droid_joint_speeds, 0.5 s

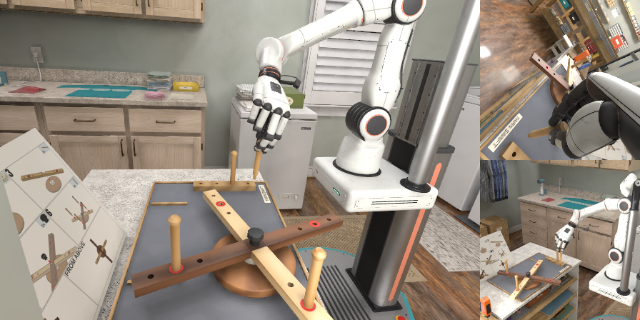R joints 4 -10 128 28 73 -150, 465 121 171, 31 6 -95, -10 99 4, 3, tips 22 52 176, 33 75 177, 8 77 178, -14 61 80, -31 59 72. Torso joints 483. Camera 672 878 448, -17 -91 -39, -98 16 6

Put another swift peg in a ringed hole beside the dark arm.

[-0.57, -0.22, 0.01, -0.01, -0.12, 0.31, 1.00, 0.000, 0.011, -0.004, -0.001, -0.006, -0.003, 0.001, -0.005, -0.003, 0.000, 0.000, 0.000, 0.000, 0.000, 0.000, 0.000]
